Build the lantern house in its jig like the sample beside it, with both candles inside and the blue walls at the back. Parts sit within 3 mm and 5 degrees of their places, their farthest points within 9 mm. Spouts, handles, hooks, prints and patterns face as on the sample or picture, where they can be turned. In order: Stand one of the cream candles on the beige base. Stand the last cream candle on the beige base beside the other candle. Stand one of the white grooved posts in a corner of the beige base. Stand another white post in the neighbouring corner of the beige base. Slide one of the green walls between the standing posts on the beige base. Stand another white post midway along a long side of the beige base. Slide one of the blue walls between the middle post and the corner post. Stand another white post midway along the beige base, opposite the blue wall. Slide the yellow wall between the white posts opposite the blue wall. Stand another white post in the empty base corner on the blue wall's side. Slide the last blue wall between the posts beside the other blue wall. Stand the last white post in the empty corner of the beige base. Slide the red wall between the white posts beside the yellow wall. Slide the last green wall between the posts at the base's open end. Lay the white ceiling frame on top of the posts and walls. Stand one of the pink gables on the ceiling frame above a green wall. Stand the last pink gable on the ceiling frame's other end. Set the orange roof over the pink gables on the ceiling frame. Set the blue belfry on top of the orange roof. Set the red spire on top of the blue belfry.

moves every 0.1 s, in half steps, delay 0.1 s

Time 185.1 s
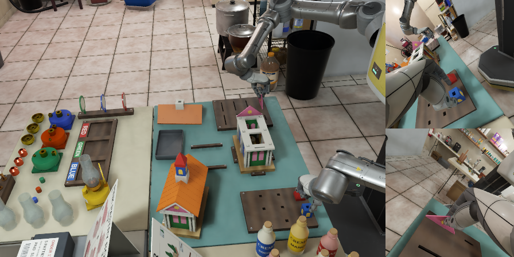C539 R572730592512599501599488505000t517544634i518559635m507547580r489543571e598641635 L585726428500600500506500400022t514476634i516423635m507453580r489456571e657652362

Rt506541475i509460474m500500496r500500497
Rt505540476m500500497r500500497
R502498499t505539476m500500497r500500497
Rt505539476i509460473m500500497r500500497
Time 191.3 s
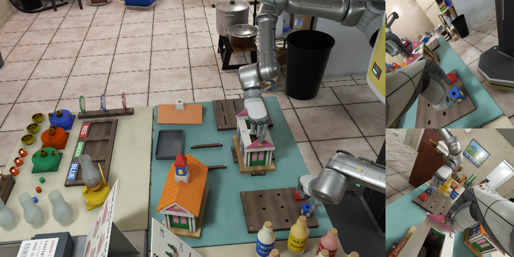C539 R552703484501598481506481402000t518545633i518562635m507549568r488547560e576616589 L585726428500600500506500400022t514476634i516423635m507453580r489456571e657652362

R503490501t499496500i499504500
R503480501t498489500i499507500m500499505r500498505
R503470501t498490501i499507500r500499505
R503466503i500503500m500499508r500499506e503484503
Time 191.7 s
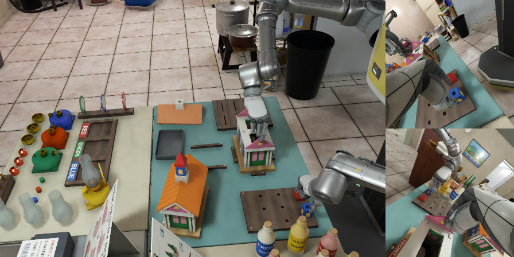C539 R552699484501598481506481402007t516535634i517569635m507547572r488546565e577614589 L585726428500600500506500400022t514476634i516423635m507453580r489456571e657652362

R503472503m500500505r501499505e502488499
Ri500499500m500501504r501499505e502494499
R501496502m500500502r500498504
Rm500500502
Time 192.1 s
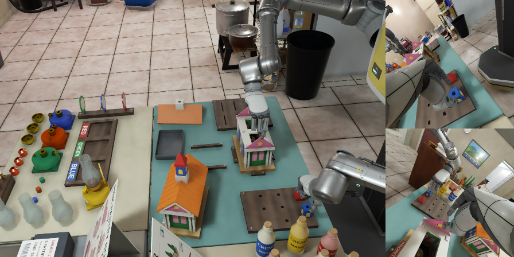C539 R552696484501598481506481402009t516533634i517569635m507548577r489544570e577611589 L585726428500600500506500400022t514476634i516423635m507453580r489456571e657652362

Rm500500502r500499501
Rm500500502e497516503
Rm500500502e497538519
Re495566528
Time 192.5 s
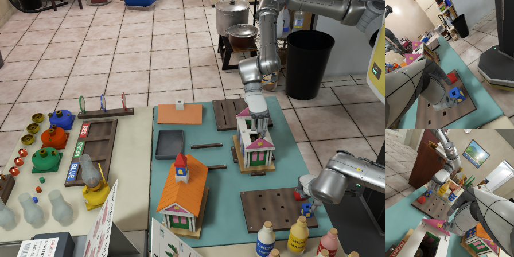C539 R552696484501598482507482402009t516533634i517568635m507547580r489543571e577613591 L585726428500600500506500400022t514476634i516423635m507453580r489456571e657652361

Re496580530
Re499580529
Re502586525
Re503578516 Le496504502
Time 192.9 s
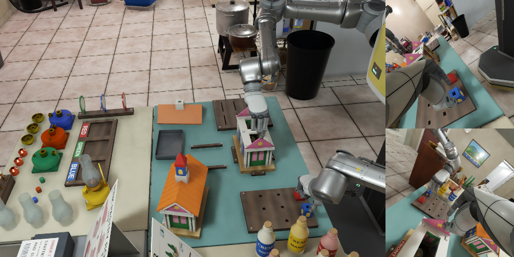C539 R552696484501598482507482402009t516533634i517568635m507547580r489543571e577629597 L585726428500600500506500400022t514476634i516423635m507453580r489456571e657652362

hold
hold
hold
hold
R502498504t500499500i500501500
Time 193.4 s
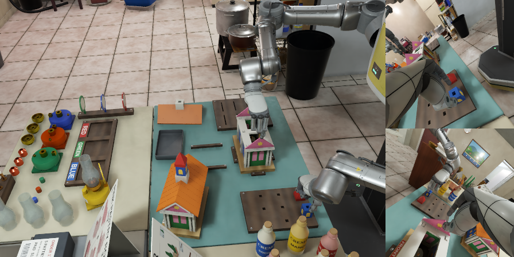C539 R552696484501598481507481402009t516533634i517568635m507547580r489543571e577634598 L585726428500600500506500400022t514476634i516423635m507453580r489456571e657652362

R498494510500504500500t499496500i499504500
R490490517501510502500t499492500i500508500
R476492535501518502500t498490500i499510500
R463498551502526499500t499491500i500510500
